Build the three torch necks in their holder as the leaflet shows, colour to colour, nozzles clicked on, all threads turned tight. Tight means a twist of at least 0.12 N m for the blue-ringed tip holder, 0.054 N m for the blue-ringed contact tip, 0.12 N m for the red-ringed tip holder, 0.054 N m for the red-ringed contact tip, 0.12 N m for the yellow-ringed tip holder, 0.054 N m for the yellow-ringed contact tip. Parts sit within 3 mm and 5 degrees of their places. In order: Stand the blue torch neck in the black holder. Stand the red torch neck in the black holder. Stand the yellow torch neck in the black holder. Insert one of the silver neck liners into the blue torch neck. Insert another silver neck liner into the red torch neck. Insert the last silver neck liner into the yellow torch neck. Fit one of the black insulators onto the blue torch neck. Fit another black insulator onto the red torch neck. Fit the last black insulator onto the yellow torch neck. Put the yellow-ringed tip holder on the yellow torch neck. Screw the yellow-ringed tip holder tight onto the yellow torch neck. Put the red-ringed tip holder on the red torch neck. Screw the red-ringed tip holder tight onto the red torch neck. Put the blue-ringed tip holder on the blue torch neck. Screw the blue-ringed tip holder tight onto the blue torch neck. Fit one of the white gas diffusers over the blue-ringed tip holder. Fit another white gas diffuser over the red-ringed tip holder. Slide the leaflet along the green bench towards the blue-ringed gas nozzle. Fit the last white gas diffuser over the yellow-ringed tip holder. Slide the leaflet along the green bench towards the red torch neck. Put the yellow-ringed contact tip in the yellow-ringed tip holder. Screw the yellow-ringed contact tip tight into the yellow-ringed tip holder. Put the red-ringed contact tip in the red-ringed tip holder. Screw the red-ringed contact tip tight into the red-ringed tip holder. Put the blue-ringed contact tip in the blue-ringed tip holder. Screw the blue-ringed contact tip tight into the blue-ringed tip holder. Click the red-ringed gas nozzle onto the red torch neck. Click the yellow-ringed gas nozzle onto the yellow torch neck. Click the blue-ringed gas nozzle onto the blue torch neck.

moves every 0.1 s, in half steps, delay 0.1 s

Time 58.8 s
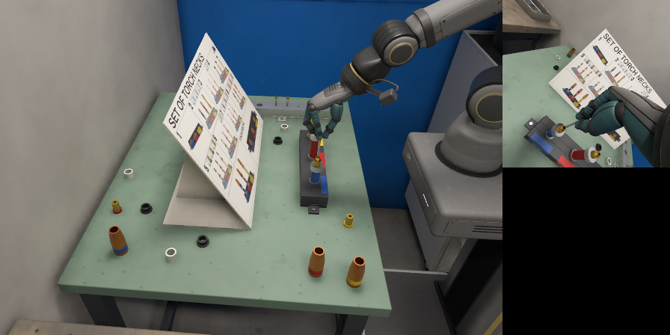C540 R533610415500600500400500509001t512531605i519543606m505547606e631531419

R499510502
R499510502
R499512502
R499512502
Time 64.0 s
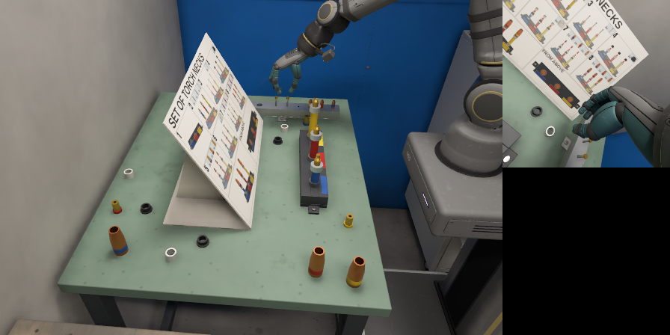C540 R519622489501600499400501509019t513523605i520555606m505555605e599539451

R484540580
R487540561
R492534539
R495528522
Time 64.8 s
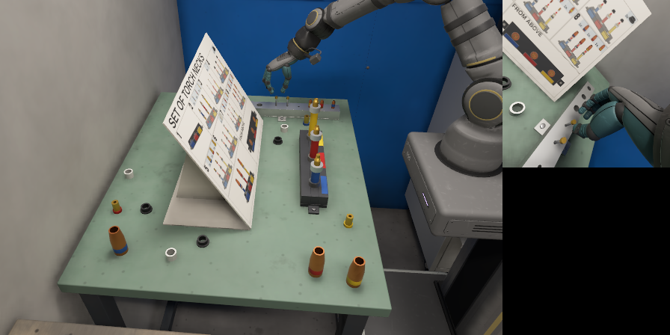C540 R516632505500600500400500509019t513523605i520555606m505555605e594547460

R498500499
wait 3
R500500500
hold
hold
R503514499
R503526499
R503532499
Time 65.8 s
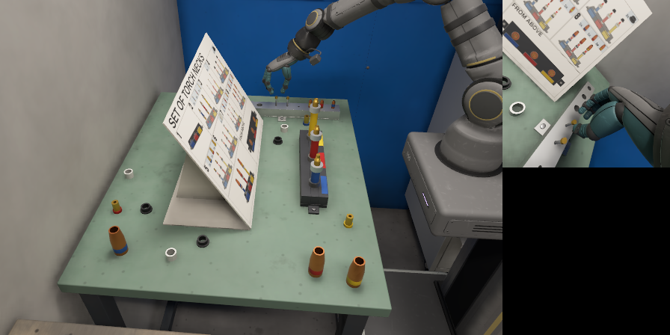C540 R516633504500600500400500509019t513523605i520555606m505555605e594547461

R500528500
hold
R500508500
hold
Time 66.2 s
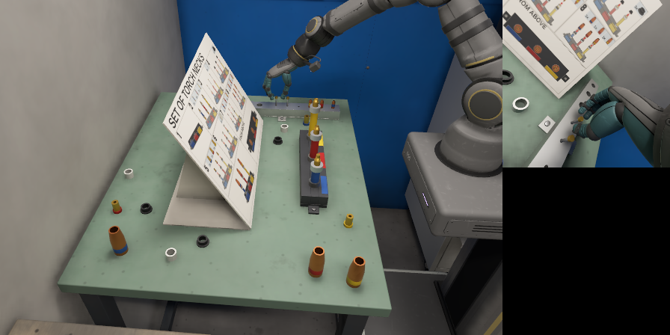C540 R516637504500600500400500509019t513523605i520555606m505555605e593548462

hold
hold
Rt500504500i500495500m500497500
Rt500506500i500493500m500495500
Rt500506500i500493500m500495500
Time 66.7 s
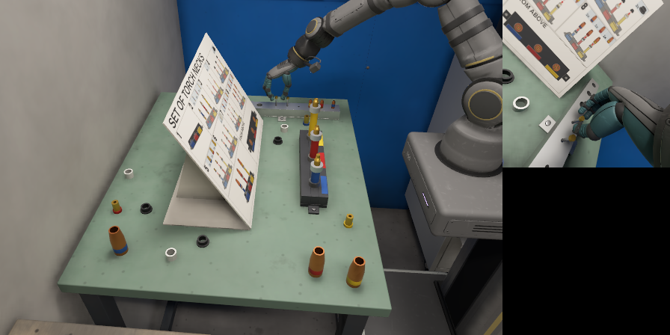C540 R516638504500600500400500509013t513526605i520551606m505552606e593549462

Rt500506500i500493500m500494500
Rt500506500i500493500m500494500
Rt500506500i500494499m500494500
R500496500t500502499m500498499
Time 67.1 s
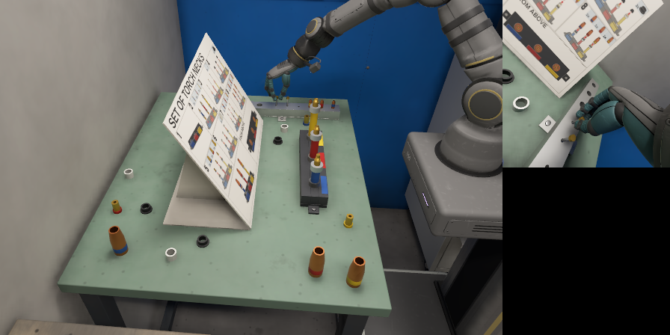C540 R516638504500600500400500509002t513531605i520545606m505547606e593549462

R500478500t500504498
R499452497m500499498
R504416484i500501500m500498499
R508392464
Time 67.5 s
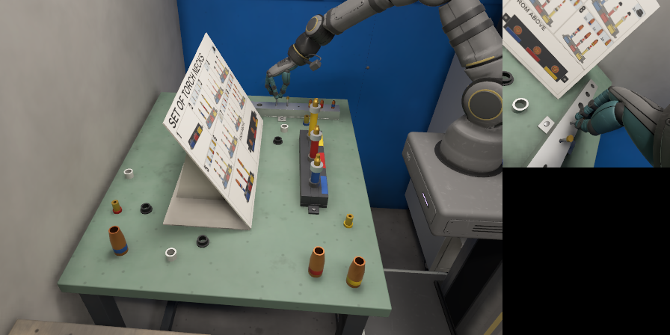C540 R516631504500600500400500509000t513532605i520541605m505547605e594546460

R519386428
R529392397
R535408369
R541422354
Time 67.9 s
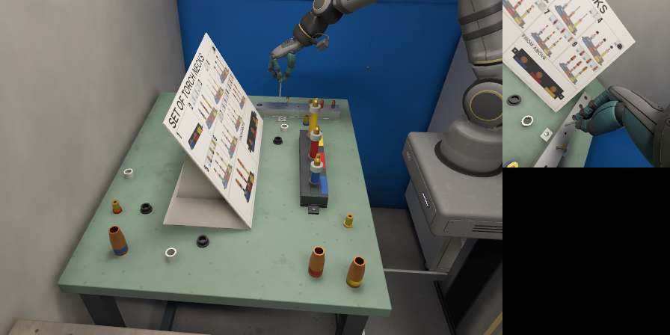C540 R520613489500600500400500509000t512532605i520541605m505547606e604536446

R543436346
R544444344
R543454350
R541462358
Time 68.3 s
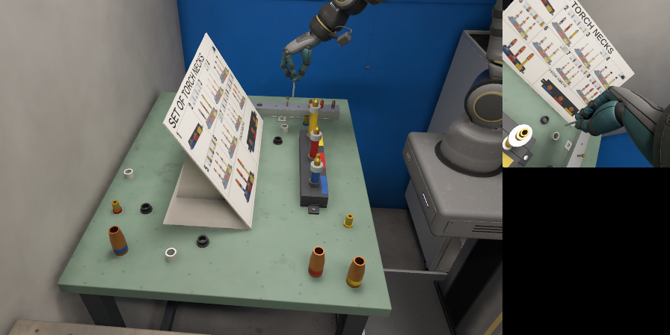C540 R527603464500600500400500509000t512532605i520541605m505547606e619530431

R535472373
R531480389
R525490409
R520496426
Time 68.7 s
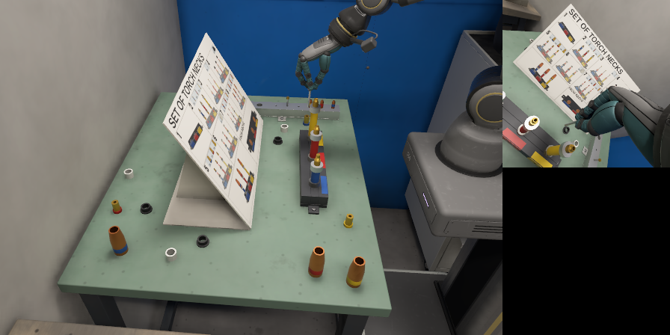C540 R533599445500600500400500509000t512532605i520541605m505547606e631531422

R512506449
R507512470
R503512486
hold
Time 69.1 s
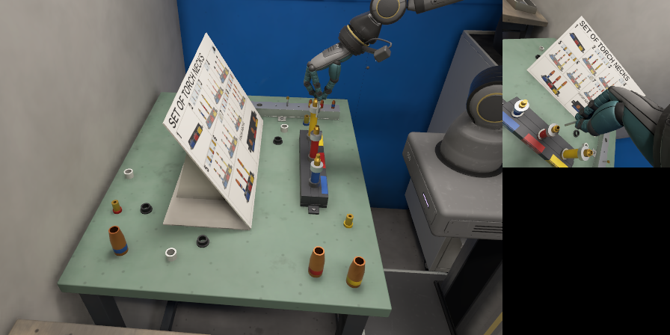C540 R535601438500600500400500509000t512532605i520541605m505547606e634531420

hold
hold
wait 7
R498500504
hold
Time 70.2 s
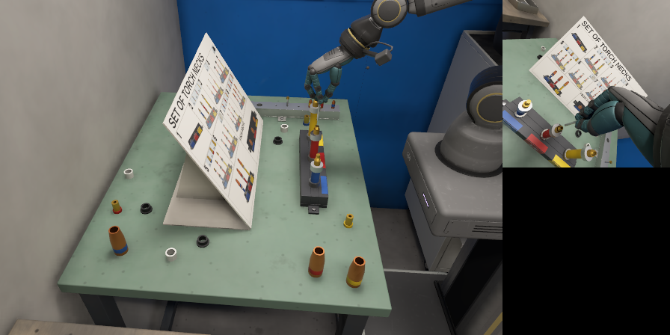C540 R535601437500600500400500509000t512532605i520541605m505547606e634531420

hold
hold
R499510502
R501518503
R501522503
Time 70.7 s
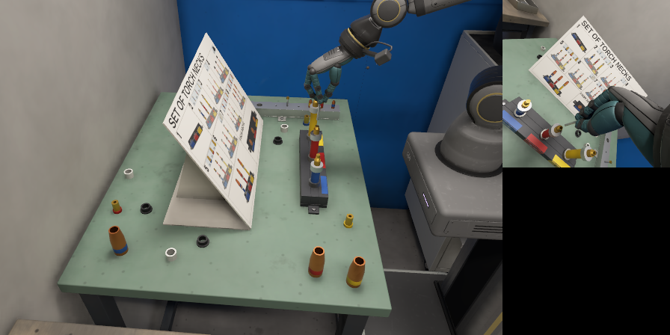C540 R535602438500600500400500509000t512532605i520541605m505547606e633531421

R501520503
R499516502
R499512502
R497510501
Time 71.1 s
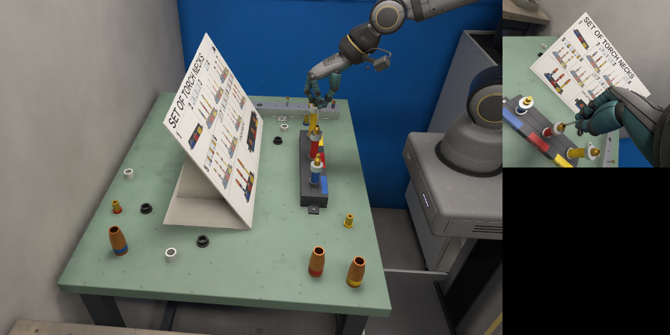C540 R535605438500600500400500509000t512532605i520541605m505547606e633531421

R498510499
R500512500
R500512500
R499510502
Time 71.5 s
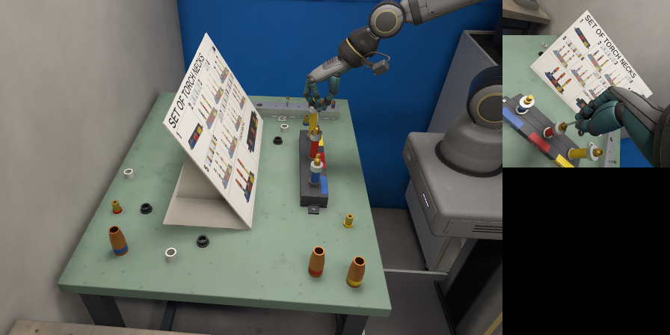C540 R535607438500600500400500509000t512532605i520541605m505547606e632531422

hold
hold
hold
R500506500
R498514499
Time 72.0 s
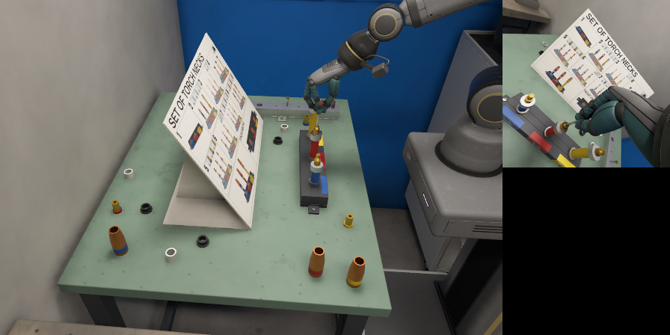C540 R535608438500600500400500509000t512532605i520541605m505547606e632531422

R498526499
R498536499
R500542500
R499544502
